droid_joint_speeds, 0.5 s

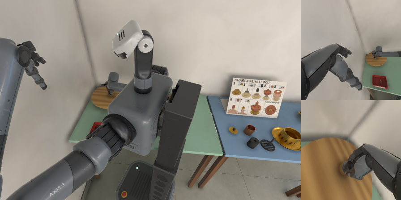R joints -2 34 -12 110 2 -78 58, 519 -376 851, -1 0 -100, 80 -60 -1, 26, tips 17 26 123, 25 68 125, 6 68 124, -13 41 58. L joints 37 96 26 129 131 -76 32, 362 151 1380, 0 -33 -94, -77 61 -21, 96, tips 17 13 122, 29 -106 123, 6 -107 125, -18 -107 121. Torso joints 695. Base. Camera -133 415 1678, 25 -69 -68, -92 -38 5

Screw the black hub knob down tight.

[0.45, -0.49, 0.04, -0.53, -0.58, -0.90, 1.11, 0.89, 0.002, 0.000, 0.000, 0.000, 0.000, 0.000, 0.000, 0.000, 0.000, 0.000, 0.003, -0.003, -0.01, -0.01, 0.02, 0.00, 0.00, -0.01, 0.01, 0.00, 0.000, 0.000, 0.000, 0.000, 0.000, 0.000, 0.000, 0.000, 0.000, 0.000, 0.000, 0.000, -0.001, 0.000, 0.000, 0.000]
